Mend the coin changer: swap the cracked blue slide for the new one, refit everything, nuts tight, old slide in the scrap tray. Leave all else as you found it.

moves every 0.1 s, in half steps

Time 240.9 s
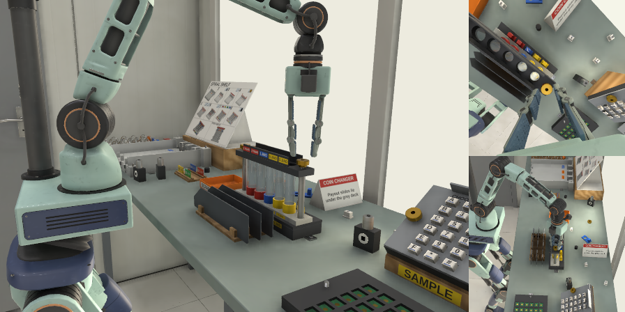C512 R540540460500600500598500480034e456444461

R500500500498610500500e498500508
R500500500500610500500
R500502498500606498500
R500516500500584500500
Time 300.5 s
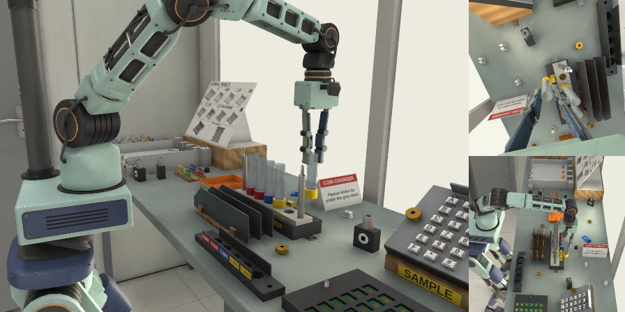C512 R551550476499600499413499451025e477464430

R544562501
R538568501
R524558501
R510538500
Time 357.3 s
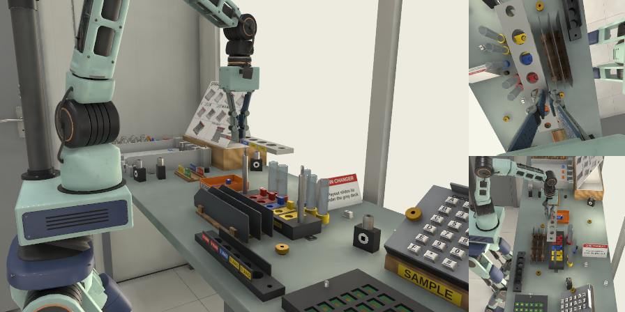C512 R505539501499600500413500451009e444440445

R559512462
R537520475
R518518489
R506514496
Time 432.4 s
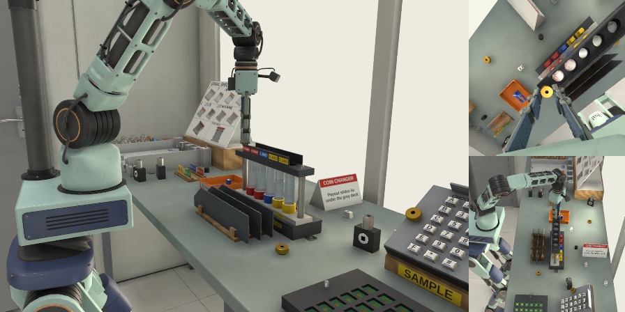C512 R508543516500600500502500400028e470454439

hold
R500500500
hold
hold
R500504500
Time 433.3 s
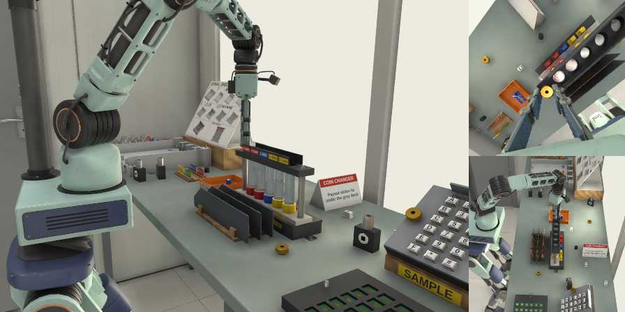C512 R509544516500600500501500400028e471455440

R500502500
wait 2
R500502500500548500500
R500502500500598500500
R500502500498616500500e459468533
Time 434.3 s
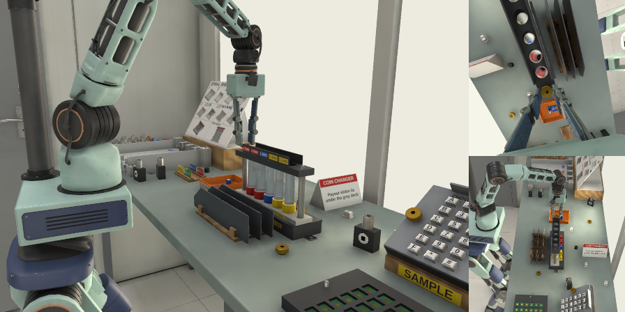C512 R509544516500600500406500465028e458446450

R500502500498616500500
R500502500500614502500
R500502500500612502500
R500502500500614502500
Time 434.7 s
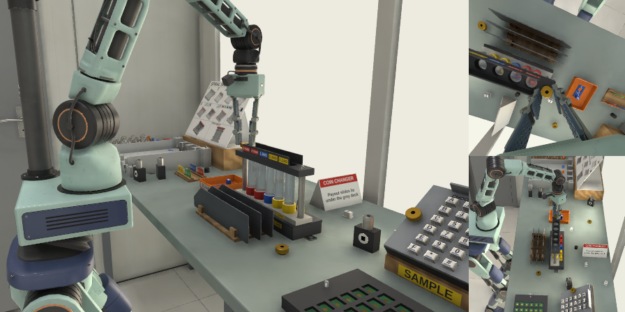C512 R509544516500600500413500549028e452443456

R500502500500616500500e490496516
R500502500500614500500
R500502500500614502500
R500502500500616502500
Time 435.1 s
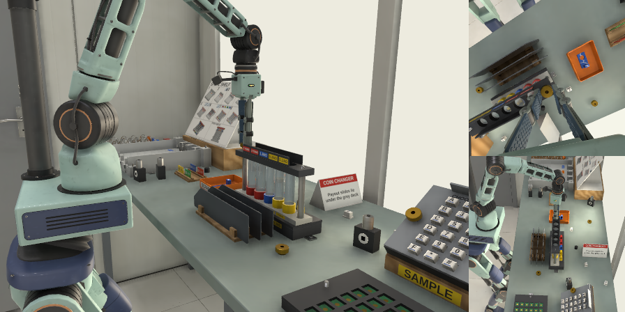C512 R509544516500600500483500599028e449442460

R500502500500612500500
R500502500500612500500
R500502500500614500500
R500502500500616500500
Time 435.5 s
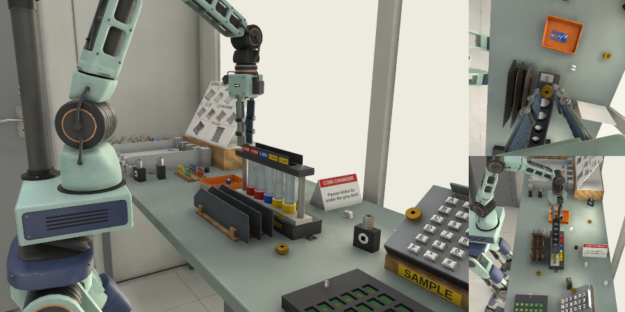C512 R509544516500600500564500577028e447441463

R500502500500616500500e498500506
R500502500500614500500
R500502500500616500500
R500502500500616502500
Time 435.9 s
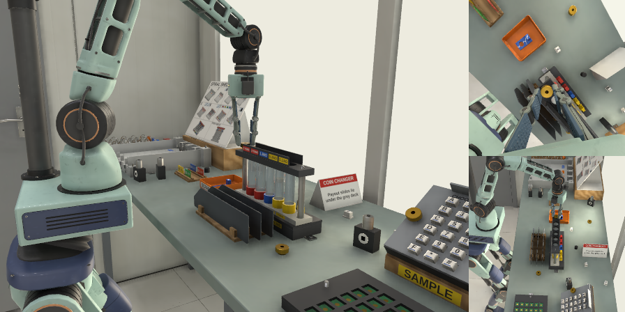C512 R509544516501600500600499500028e445440465

R500502500500606502500
R500502500500566500500
R500502500500524500500
hold
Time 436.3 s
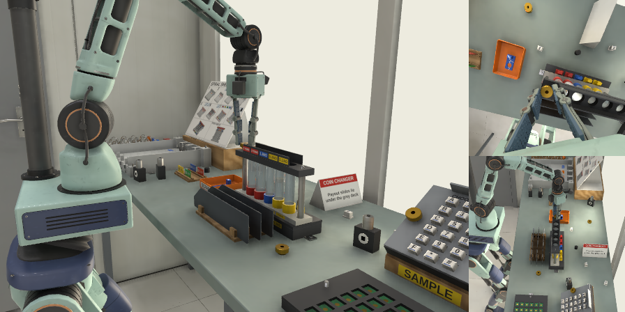C512 R509544516501600500587499451028e444440466

hold
R500502500500500500510
R500502500500500500507
hold
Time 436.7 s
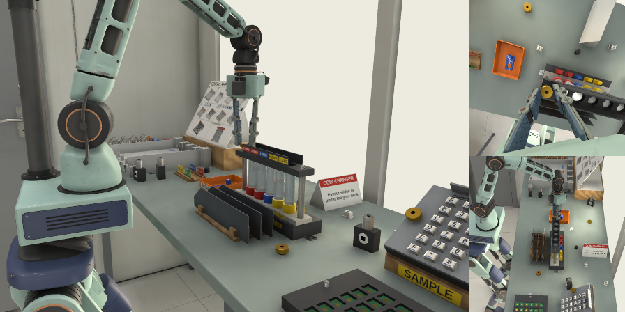C512 R508545516501600500587499451035e444440466

hold
R500498500
R502484500
R502470500500492500500
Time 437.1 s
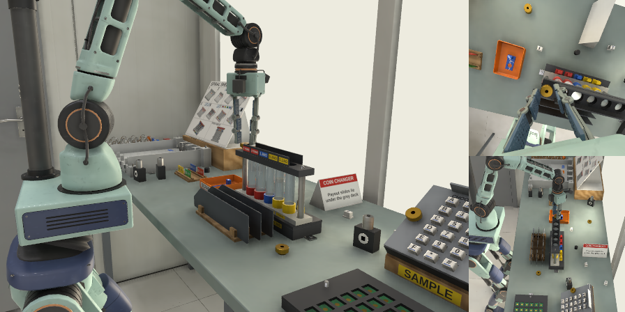C512 R509542516501600500587499452035e444440466

R500476500500452500500
R500492500500408500500
R502500500500390500500
R500500500500386500500e512502488
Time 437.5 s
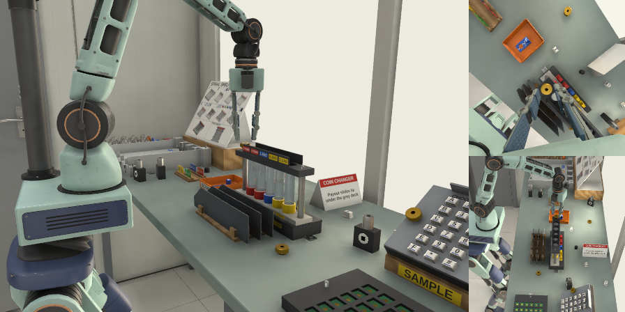C512 R509540516500600500599499517035e443440465

R500500500500384500500
R500500500500384500500
R500500500500384500500
R500502500500386500500
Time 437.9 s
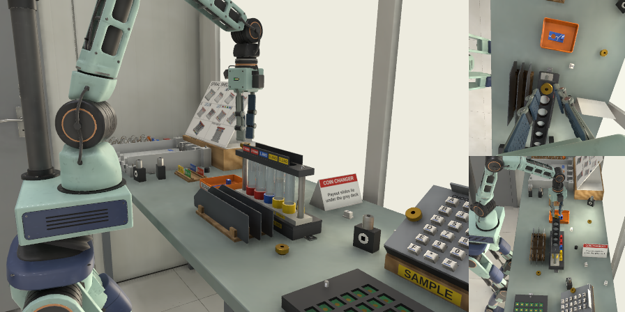C512 R509540516500600500550500586035e445440463

R500502500500386500500
R500500500500384500500
R500500500500386500500e510504484
R500500500500388500500
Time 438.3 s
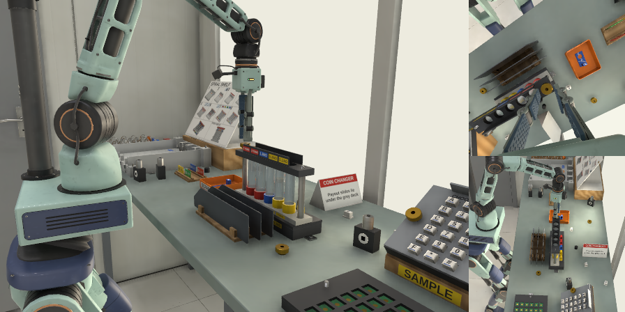C512 R509540516500600500466500594035e447441461

R500500498500386500500
R498500500500384500500
R500500500500384500500e517506480
R500500500500388500500
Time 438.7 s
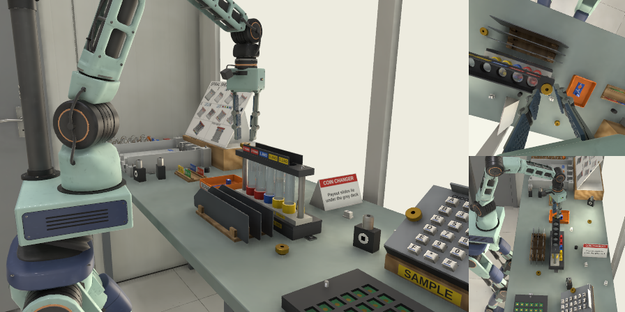C512 R509540516500600500406501534035e450442457

R500500500500386500500
R500500500500386500500
R500500500500384500500e527512473
R500500500500384500500
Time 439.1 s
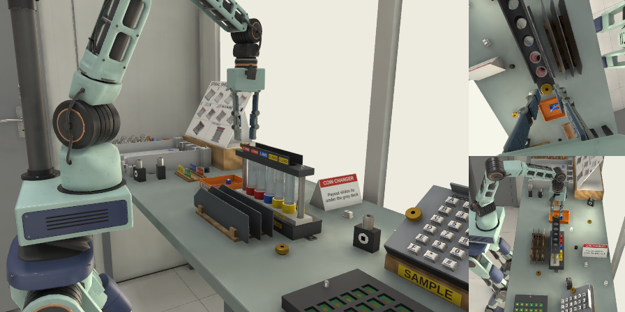C512 R509540516500600499414500449035e455444452

R500500500500386500500
R500500500500388500500
R500500500500386500500e541526463
R500504500500394500500
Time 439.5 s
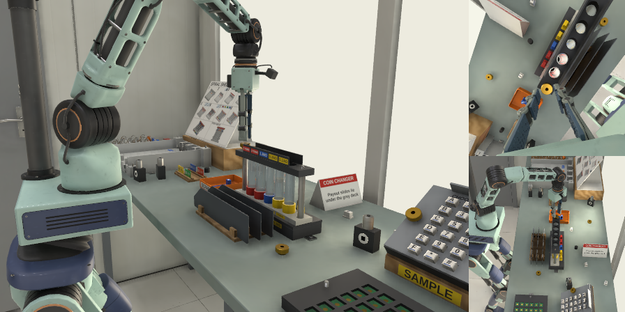C512 R509540516501600499483499401035e462448445

R500518500500436500500
R500528500500480500500
R500520500
hold
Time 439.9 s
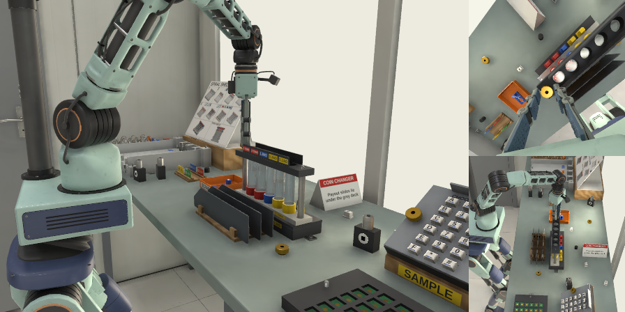C512 R509545516501600499501499400035e467451443

hold
hold
R500500500500500500465
hold
hold
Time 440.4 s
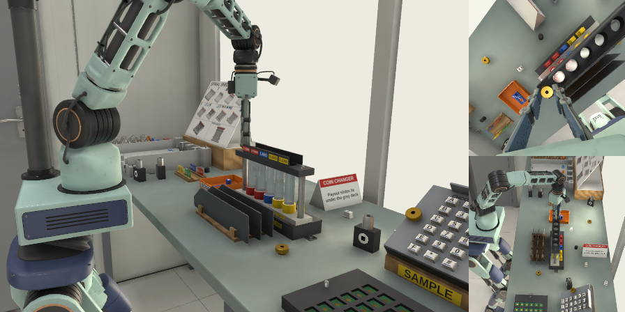C512 R509545516501600499501499400029e467451443

hold
hold
hold
R500500500500526500500
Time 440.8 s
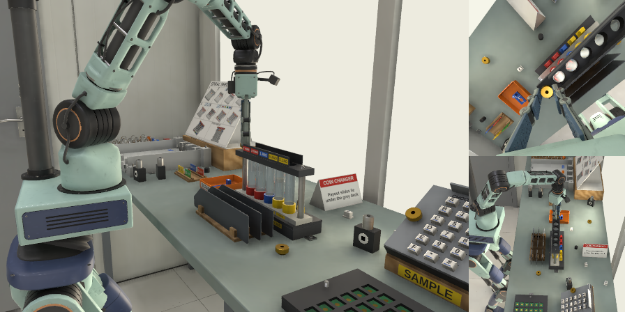C512 R509545516501600499499499400028e467451443

R500500500500572500500
R500502500500604500500
R500502500500612500500
R500502500500612500500
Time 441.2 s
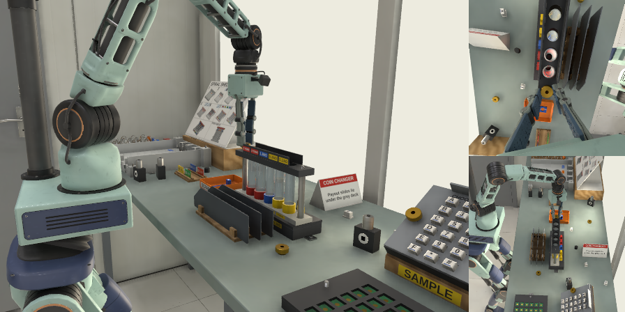C512 R509544516500600500430500429028e460446449

R500502500500614500500e473486527
R500502500500616500500
R500502500500612500500
R500502500500612500500
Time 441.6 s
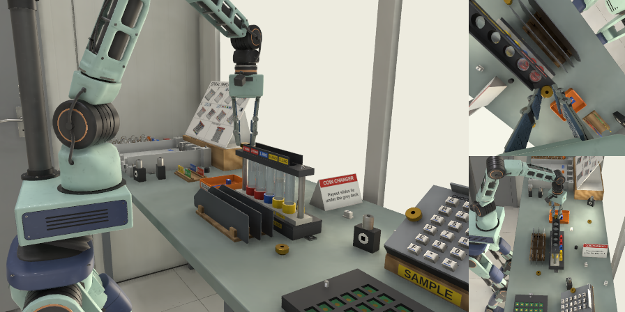C512 R509544516501600500400501509028e453443455

R500502500500616500500
R500502500500614500500
R502502500500614500500e492498514
R502502500500614500500
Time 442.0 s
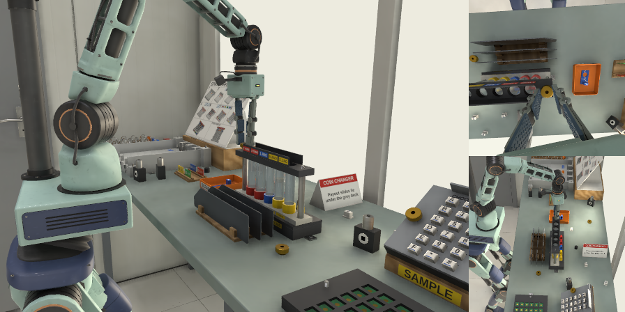C512 R508544516501600500442501581028e450442460

R502502500500616500500
R502502500500616500500
R502502500500614500500
R502502500500614500500
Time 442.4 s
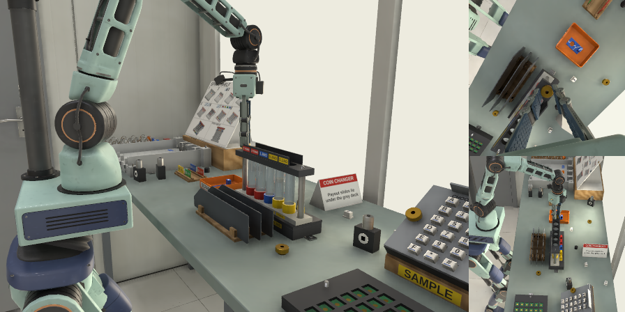C512 R508544516501600500526500597028e447441463

R502502500500614500500
R502502500500614500500
R502502498500616500500e498498504
R502502498500614500500
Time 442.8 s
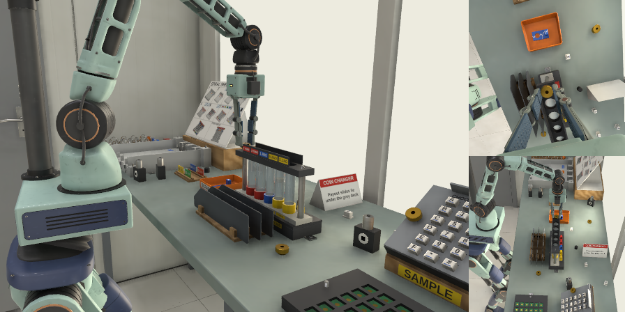C512 R508544516500600500591500542028e446441465

R502502498500614500500
R502502498500614500500
R500502498500614500500
R500500498500590500500
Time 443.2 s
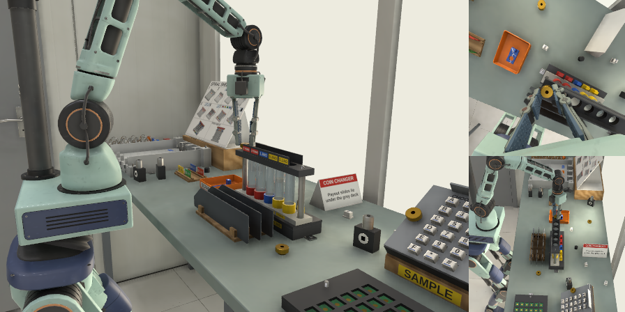C512 R509544516501600500592499461028e444440467

R500500498500542500500
hold
hold
R500500498500500500510
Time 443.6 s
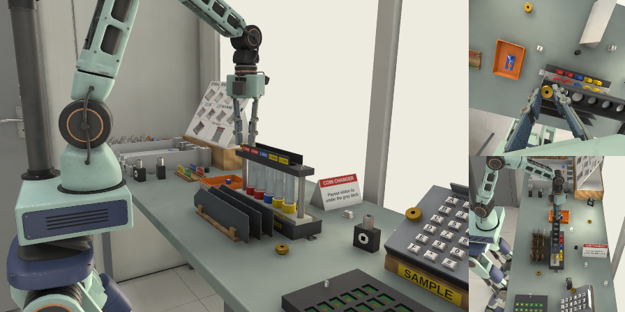C512 R509544516501600500587499451028e444440467

R500500498500500500507
hold
hold
R500498502
R500484502
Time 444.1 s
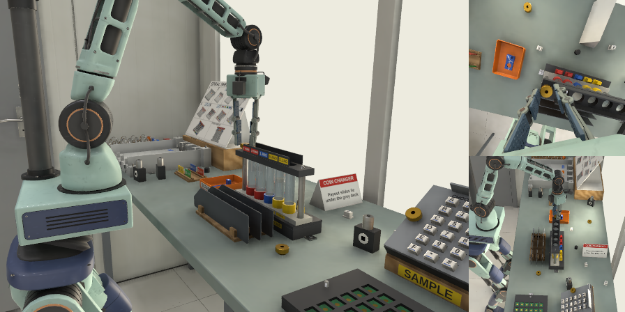C512 R509544516501600500587499451035e444440467

R500472500500492500500
R500478500500452500500
R500492500498408500500
R502500500498388500500
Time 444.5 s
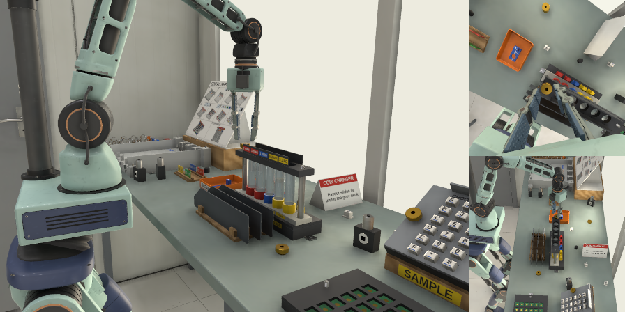C512 R509540516501600500599499485035e443440466

R500500502500386500500e510502488
R500500500500386500500
R500500498500384500500
R500500500500386502500
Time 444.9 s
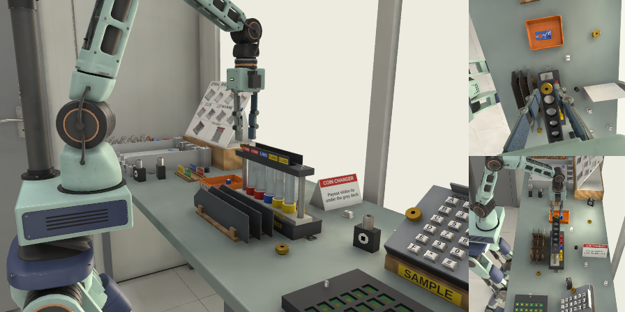C512 R509540516501600500575500566035e444440464

R500500500500386502500
R500500500500384500500
R500500500500386500500
R498500500500386500500
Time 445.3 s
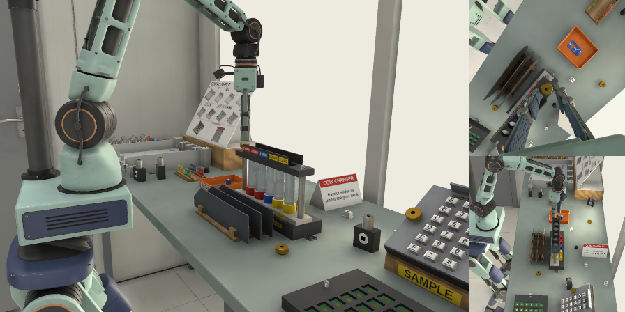C512 R509540516501600500498501600035e446440463

R500502500500386500500e510504484
R500500500500386500500
R500500500500384500500
R500500500500384500500
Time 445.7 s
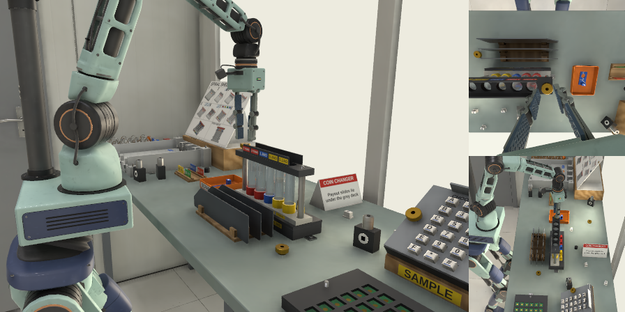C512 R509540516501600500422501562035e448441460

R500500500500386500500
R500500500500388500500
R500500500500386500500e521508479
R500500500500386500500
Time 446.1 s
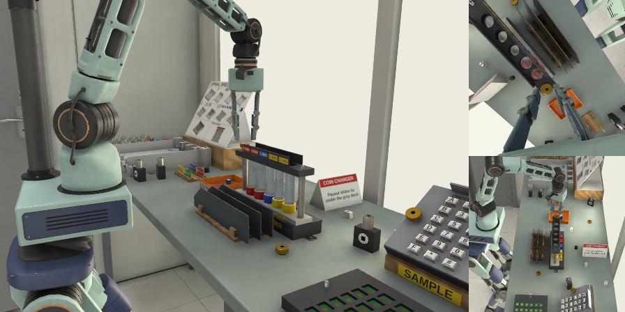C512 R508540516501600500402501481035e451442456

R502500500500384500500
R498500500500386500500
R500500500500388500500
R500502500500386500500e537520467
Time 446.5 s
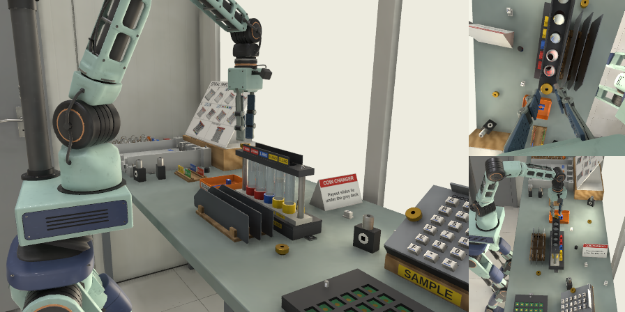C512 R509540516501600500452500412035e456444451

R500504500500394500500
R500516498500434500500
R500528500
R500524502
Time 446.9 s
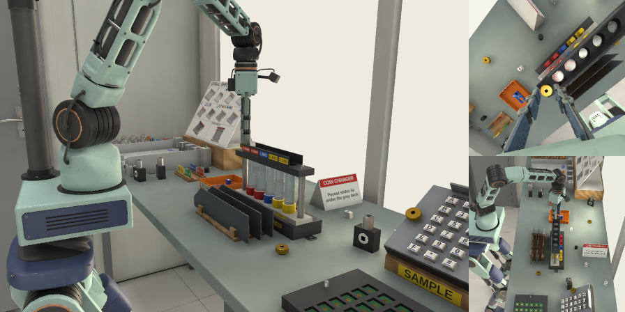C512 R509544516501600500502500400035e462448446

hold
R500500500500500500500
hold
R500500500500500500465
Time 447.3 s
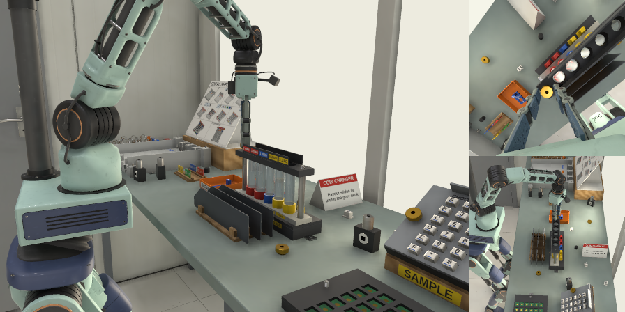C512 R509545516500600499502499400035e463448446

hold
hold
hold
hold
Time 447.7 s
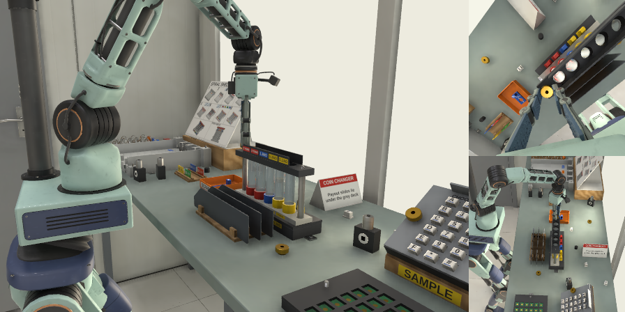C512 R509545516500600499501499400028e462448446

hold
R500500500500508500500
R500500500500548500500
R500500500500592500500
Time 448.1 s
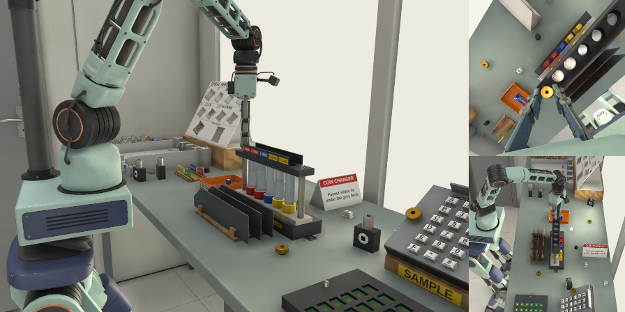C512 R509545516500600500486500401028e461447448

R500500500500612500500
R500500500500616500500
R500500500500612500500
R500500500500614500500e481490521
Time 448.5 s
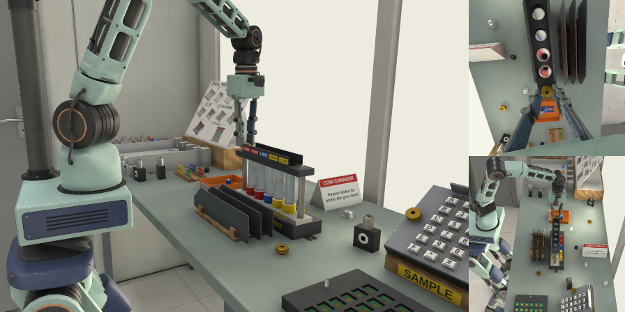C512 R509545516500600500416500446028e454443455

R500500500500616500500
R500500500500614500500
R500500500498614500500
R500500500500616500500
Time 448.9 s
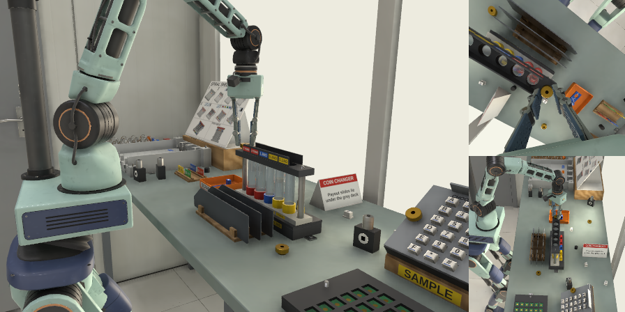C512 R509545516501600500405501530028e450442459

R500500500500614500500
R500500500500614500500
R500500500500614500500
R500500500500614502500e498500506
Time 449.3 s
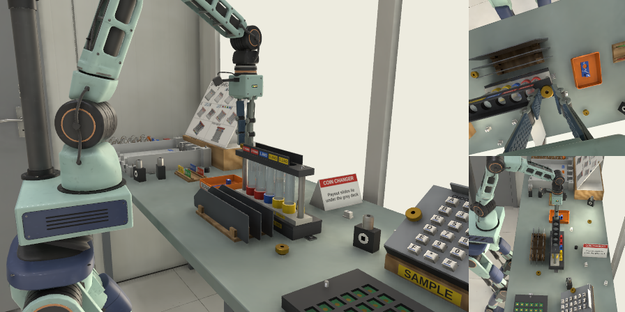C512 R508545516501600500461501592028e447441463

R502500500500616502500
R500500500500616500500
R500500500500616500500
R500500500500616500500
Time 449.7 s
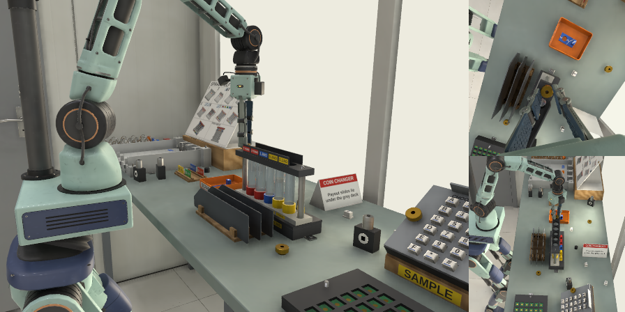C512 R509545516500600500546500589028e446441465

R500500500498614500500
R500500500498614500500
R500500500500612500500
R500500500500614500500
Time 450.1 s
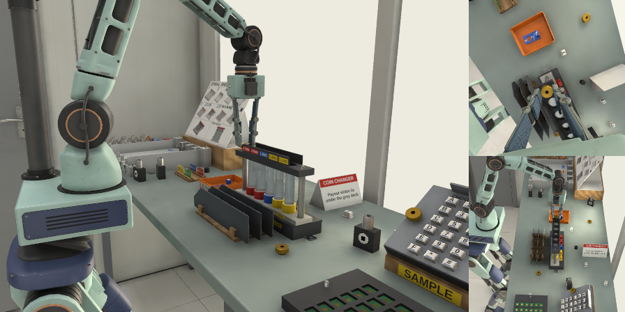C512 R509545516500600500597500522028e444440467

R500500500500616500500
R500500500500606500500e500500502
R500500500500564500500
R500500500500522500500
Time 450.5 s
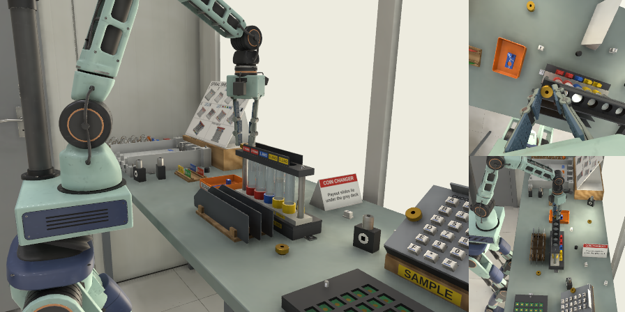C512 R509545516501600500588499453028e444440468

hold
hold
R500500500500500500510
R500500500500500500507
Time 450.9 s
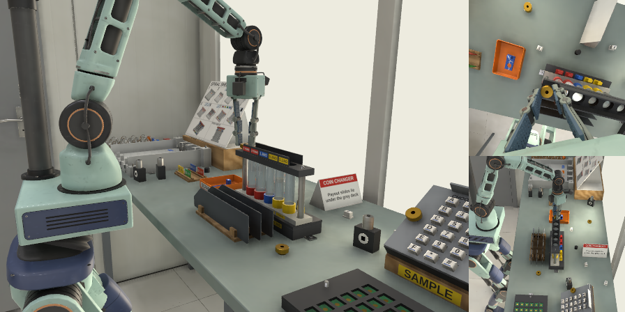C512 R509545516501600500587499451032e444440468

hold
hold
R502496498
R500482498
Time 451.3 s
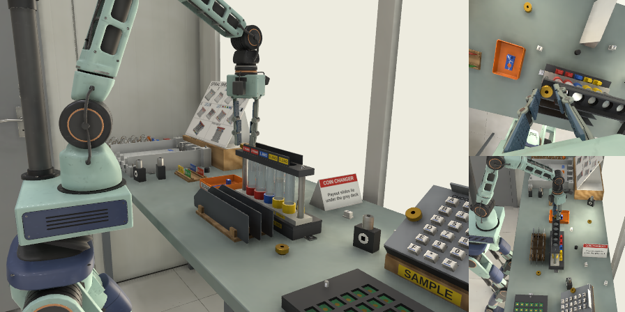C512 R509544516501600500587499451035e444440468

R500470500500492500500
R500476502500452500500
R500492500500408500500
R500500500500388500500
